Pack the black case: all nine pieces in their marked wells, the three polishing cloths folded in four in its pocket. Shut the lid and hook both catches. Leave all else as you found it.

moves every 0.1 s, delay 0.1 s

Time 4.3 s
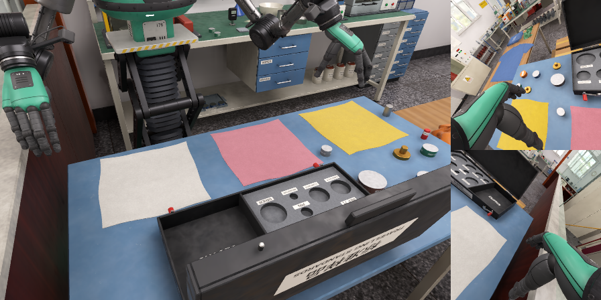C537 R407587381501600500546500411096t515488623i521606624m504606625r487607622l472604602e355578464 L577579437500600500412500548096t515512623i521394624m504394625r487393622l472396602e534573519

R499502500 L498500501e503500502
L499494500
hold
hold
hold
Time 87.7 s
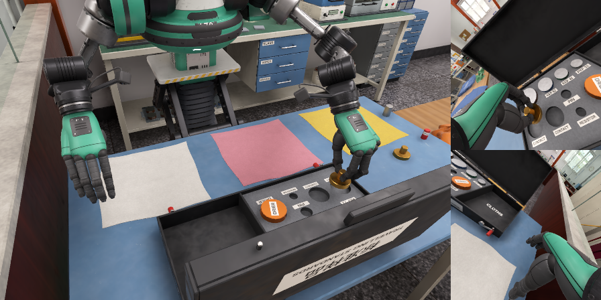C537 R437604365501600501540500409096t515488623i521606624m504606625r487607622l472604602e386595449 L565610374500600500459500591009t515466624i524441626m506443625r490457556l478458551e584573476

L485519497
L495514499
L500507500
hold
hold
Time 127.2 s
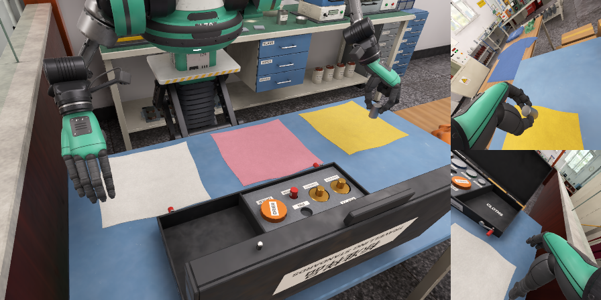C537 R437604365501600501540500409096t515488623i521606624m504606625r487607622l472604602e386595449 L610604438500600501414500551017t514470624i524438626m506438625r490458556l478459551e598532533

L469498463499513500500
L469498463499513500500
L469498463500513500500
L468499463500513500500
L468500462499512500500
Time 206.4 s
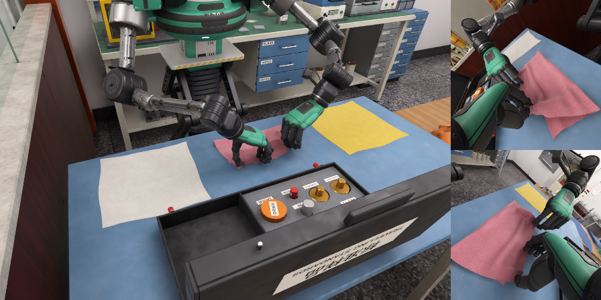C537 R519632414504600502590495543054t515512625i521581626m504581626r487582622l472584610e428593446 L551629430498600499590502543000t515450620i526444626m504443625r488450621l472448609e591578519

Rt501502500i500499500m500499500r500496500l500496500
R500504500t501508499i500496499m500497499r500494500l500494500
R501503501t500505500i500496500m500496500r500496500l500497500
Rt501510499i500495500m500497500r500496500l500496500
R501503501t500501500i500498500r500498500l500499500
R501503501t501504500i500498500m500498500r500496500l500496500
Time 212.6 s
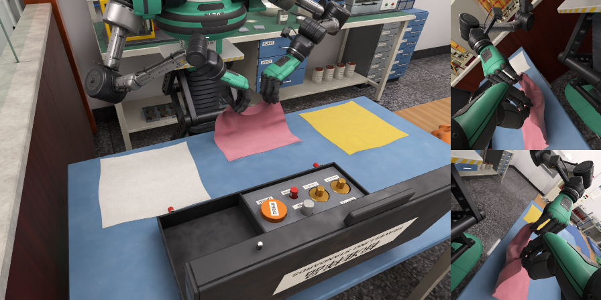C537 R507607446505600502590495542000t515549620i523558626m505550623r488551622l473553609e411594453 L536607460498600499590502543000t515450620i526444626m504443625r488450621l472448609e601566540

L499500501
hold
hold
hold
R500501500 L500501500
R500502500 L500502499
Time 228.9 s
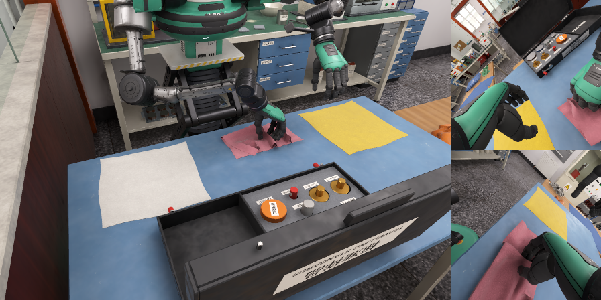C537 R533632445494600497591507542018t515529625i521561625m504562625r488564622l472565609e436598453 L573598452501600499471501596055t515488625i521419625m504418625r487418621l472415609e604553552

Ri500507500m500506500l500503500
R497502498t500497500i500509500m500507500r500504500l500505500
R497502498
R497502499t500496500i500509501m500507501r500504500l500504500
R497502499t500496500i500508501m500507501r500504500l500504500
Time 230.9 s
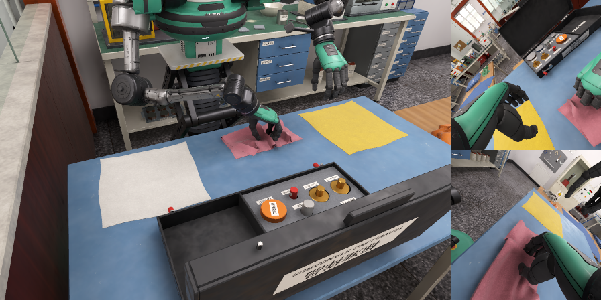C537 R530632443503600502591496541022t516535622i521570625m504573625r488570622l473572609e430599455 L573598452501600499471501596055t515488625i521419625m504418625r487418621l472415609e604553552

Rt500496501i500501500r500498500l500498500
Rm500499501r500498500l500498500
Rt500495501
R499503500i500501500
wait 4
Ri500501500
Rt499496501
hold
hold
Rt500499501i500499500
R499504500t500505499i500496499m500498499
R500504500t501513496i500491499m500496499
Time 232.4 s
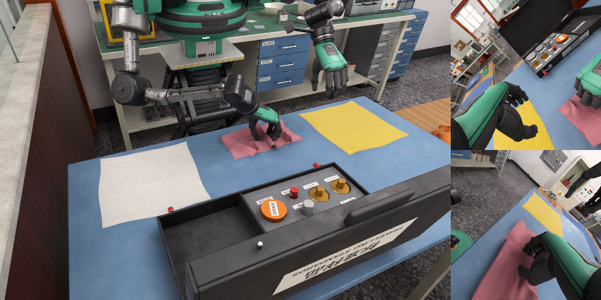C537 R530632443503600501591497541025t515532623i521572625m504572625r488567622l473569609e430599455 L573598452501600499471501596055t515488625i521419625m504418625r487418621l472415609e604553552

Rt502522491i499487497m500493498
R501503500t503523490i499487496m500493498
R501503501t502515494i500490497m500494499r500498500l500498500
Rt502513495i500491498m500496500
R501503501i500490498m500496500r500497500l500497500
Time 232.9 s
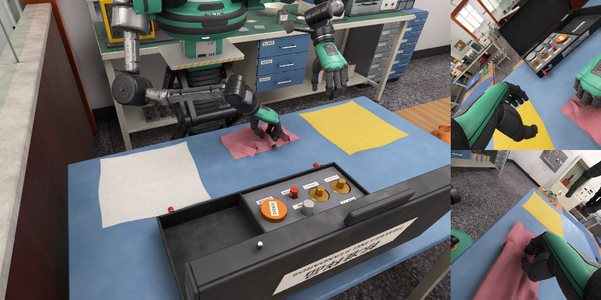C537 R531633443503600502591497541000t517549618i521563623m504564623r488566622l473568609e430599455 L573598452501600499471501596055t515488625i521419625m504418625r487418621l472415609e604553552

Rt502513494i499488497m500495499r500497500l500497500
R501504501t501513494r500497500l500496500
R501504501t502515493i500487496m500494499r500497500
R502504501
Rt502516492i500486495l500499500
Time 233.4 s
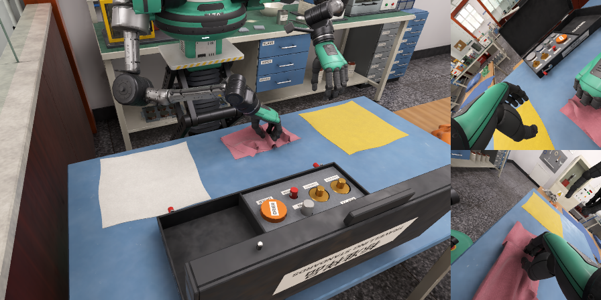C537 R531633444503600502591496541000t517549619i520563624m504563624r488562622l472564609e431599455 L572598452501600499471502596055t515488625i521419625m504418625r487418621l472415609e604553552

R501503501t502517491i499485495m501494498r500499500l500499500
Rr500499500
R501504501i499484495l500499500
R501504501r500499500
R501503501l500499500
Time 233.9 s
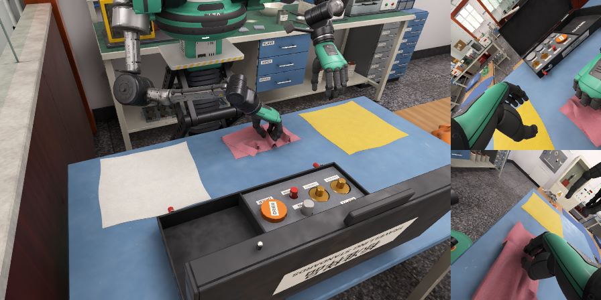C537 R532632444503600502591496541000t517549619i521563624m504561624r488560622l472562609e431599455 L572598452501600499471501596055t515488625i521419625m504418625r487418621l472415609e604553552

R501504501t502518491r500499500
hold
hold
R500503500i500483494m500494497
Rr500499500l500499500
Rt502518490
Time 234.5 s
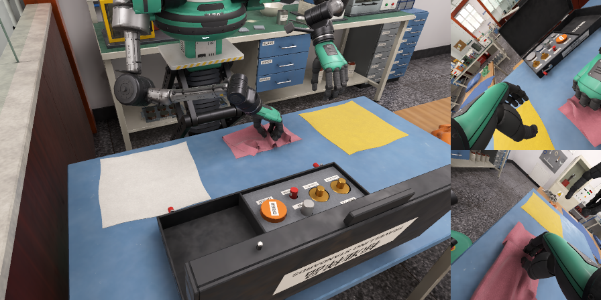C537 R533632444503600502591496541000t517549620i522563625m504562624r488559622l472561609e432599455 L572598452501600499471501596055t515488625i521419625m504418625r487418621l472415609e604553552

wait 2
Rt501517492i498484495m500494498
R501504501499500502500t500506497i499489497m500496499r500502500l500502500
R502503502499500503500t498489503i499497499m500501500r500505500l500505500
R502503501499500503500t498481504i500501500m500503501r500506500l500506500
R502503501499499503500t498480504i500503500m500504501r500505500l500505500
R502502501499499503500t499483503i500508502m500507502r500505500l500505500
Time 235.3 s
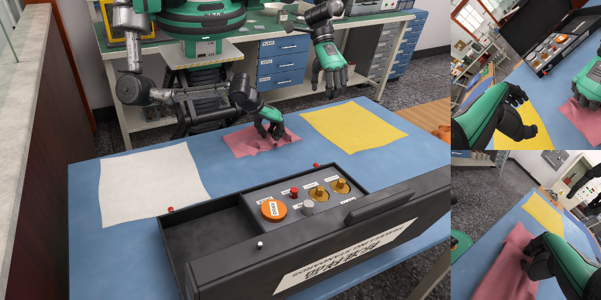C537 R533632445501600501591499541005t516541622i521560624m504561624r488563622l472565609e433599454 L573598452501600499470501596055t515488625i521419625m504418625r487418621l472415609e604553552

R502502501499500502500t500487502i500508502m500507502
R502502501t500488501i500509501m499509501r500504500l500504500
R502503501t500491500i501509501m499508501r500503500l500503500
R502503501500500501500t500492500i501510501m499509501r500504500l500504500
R502502502t500494500i501510501m500508501r500504500l500504500
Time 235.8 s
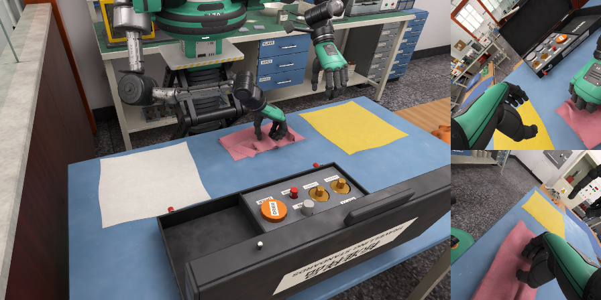C537 R535632445499600499591501542033t515521625i521568625m504569625r488569622l472571609e435599454 L572598452501600499471502596055t515488625i521419625m504418625r487418621l472415609e604553552

R502502502t500497500i500511501m500508501r500504500l500504500
R502503502t500500499i500511500m501509500r500505500l500505500
R502502501t500502500
R502502501t501500500i500509499m501507500r500504500l501504500
R503502501t500499500i500506499
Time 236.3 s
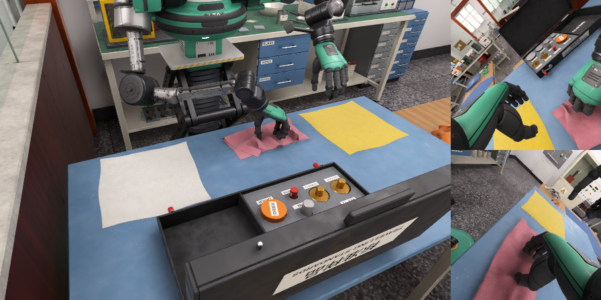C537 R536632445499600500591501542048t515517624i521579626m504579625r488575622l472577609e436599454 L572598452501600499471501596055t515488625i521419625m504418625r487418621l472415609e604553552

R503502502t500497500i500506499m500505500r500504500l500504500
Ri500503500l500503500
R502502501t500495500i500503500m499506501r500504500l500504500
R502502501l500503500
R502502501i500500501
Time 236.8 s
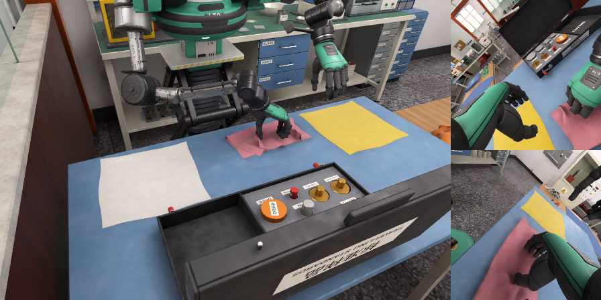C537 R537632446499600500591501542057t515514624i521587625m504584624r487581622l473583609e438599454 L572598452501600499471501596055t515488625i521419625m504418625r487418621l472415609e604553552

Rt500499500m500503501
Rt500501500i500501500m500504501
Rt500506500i500497500m500500501r500498500l500497500
Rt501511499i500494500m500497500
Rt501515498i500491500m500496500
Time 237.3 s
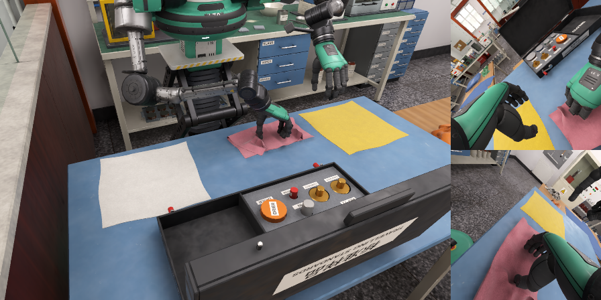C537 R538632446499600500591501542056t515515624i521586625m504584625r487581622l472583609e438599454 L572598452501600499471501596055t515488625i521419625m504418625r487418621l472415609e604553552

Rt500510499m500496500r500498500l500498500
R499502499t499491501i500498500m500498501r500501500l500502500
Rt499486501i500502500m500500501r500503500l500503500
hold
Rt500495500m500501500
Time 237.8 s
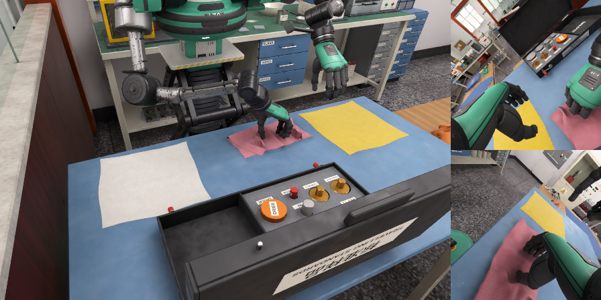C537 R538632446499600500591501542049t515517624i521580625m504581625r487581622l472583609e438599454 L573598452501600499470501596055t515488625i521419625m504418625r487418621l472415609e604553552

Rt500501500i500500501r500496500l500496500
R499501499t501509500i500496500m500498500r500493500l500494500
Rt501518498i500491499m500496500
Rt502525495i500487498m500493499
Rt501521495i500487498m500492499r500497500l500496500
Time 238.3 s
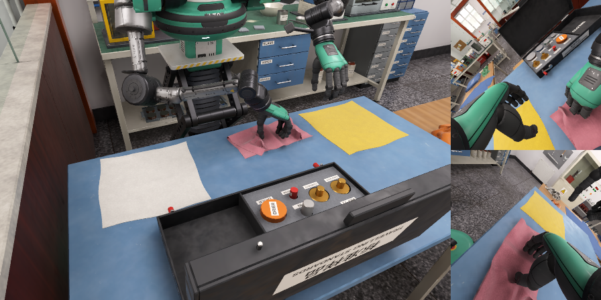C537 R538632446499600500591501542044t515520624i521578625m504580625r487577622l472579609e438599454 L573598452501600499471501596055t515488625i521419625m504418625r487418621l472415609e604553552

R499499500t501510498m500493500r500495500l500494500
R499498500500499499500t500501500i500497500r500495500
R499497500501499498500t499492503i500502501m500499501r500498500l500499500
R499497500501499498500t499486504i500506502m500501501r500501500l500502500
R498498499501499498500t499484504i500506502m500502501r500503500
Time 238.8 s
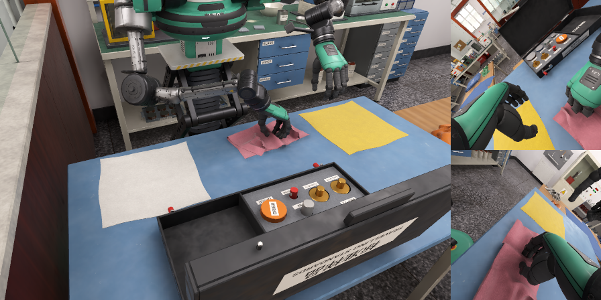C537 R537632446500600500590500543017t516537621i521567624m504571625r488571622l472573609e437599454 L573598451501600499471501596055t515488625i521419625m504418625r487418621l472415609e604553552

R498500499501499498500i500504501r500502500
R498501500501499498500
R498502500501500498500
R499502500
R499502500
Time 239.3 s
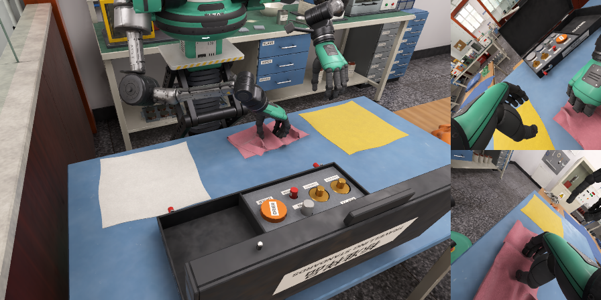C537 R536632446503600502590496544037t515521625i521573626m504573625r487574622l472575609e435599454 L573598451501600499471501596055t515488625i521419625m504418625r487418621l472415609e604553552

R500503500
hold
Rt500499500
hold
hold
Rt499499500
hold
hold
R499503500
R499504500
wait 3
Rt500498500
hold
hold
Rt500499500i500499500m500499500r500497500l500497500
Rt500505499i500496499m500498499r500493500l500494500
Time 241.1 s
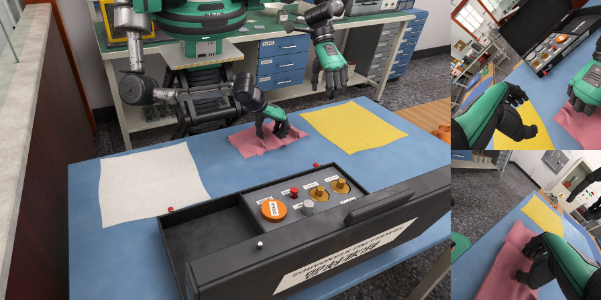C537 R536632446503600502590496543037t515521624i521572626m504573625r487573622l472575609e435599454 L572598452501600499471501596055t515488625i521419625m504418625r487418621l472415609e604553552

Rt501511499i500493499m500496499
Rt501514498i500492499m500496499
R500504501t502517496i500491498m500495499r500498500l501498500
Rt501512497m500495499r500497500l501496500
Rt500504500i500497500r500496500l500496500
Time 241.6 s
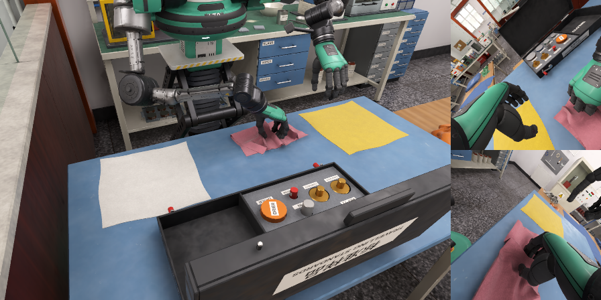C537 R536633446504600502590496543014t516536621i521563624m504567624r487566622l472569609e435599455 L573598452501600499471501596055t515488625i521419625m504418625r487418621l472415609e604553552

Rt499496502i500501501m500499501r500496500l500496500
R500503500t499493502m500500501r500497500l500497500
Rt499494502m500500501r500497500l500497500
R499504500t499494502i500502501
Rt499494502
Ri500502501
Rt499492502i500503501m500502501r500502500l500503500
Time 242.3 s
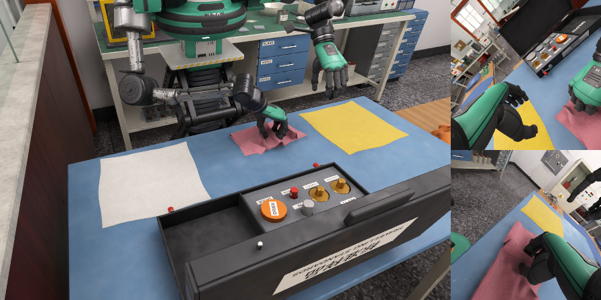C537 R537632446504600502590496543012t516536622i521562624m504564624r487561622l472562609e435599455 L573598452501600499471502596055t515488625i521419625m504418625r487418621l472415609e604553552

Rt499491502i500505501m500503501r500506500l500506500
Rt499490502i500506501m500504501r500508500l500508500
Rt499490502i500506501
R499504499t500489503i500505501m500503501
Rt500491503i500502501m500501501r500499500l500499500
Rt500491502i500501500
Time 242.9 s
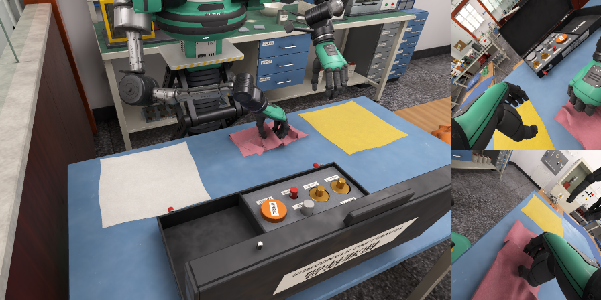C537 R537632446504600502590496543022t515531623i521567625m504568625r487569622l472570609e435599455 L572598452501600499471502596055t515488625i521419625m504418625r487418621l472415609e604553552

Rt500497501i500498500m500499500r500496500l500496500
Rt500505499i500495499m500497499r500494500l500494500
R499504500t501511497i500492498m500496498
R499504500t501512497i500492498m500496499
Rt501513496i500492498m500496499
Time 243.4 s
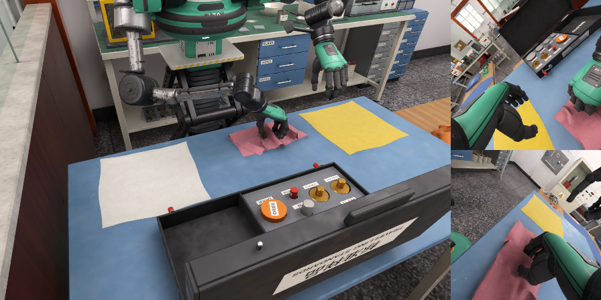C537 R536632446504600502590496543016t515534623i521564625m504566625r487563622l472564609e435599455 L572598452501600499471502596055t515488625i521419625m504418625r487418621l472415609e604553552

Rt501509497m500497499r500499500l501499500
R499503500t500505499m500498500r500498500l501498500
Rt500501500i500498499r500497500
R499504500t500498501i500499500l500498500
Rt499496502i500500501m500500501l500498500
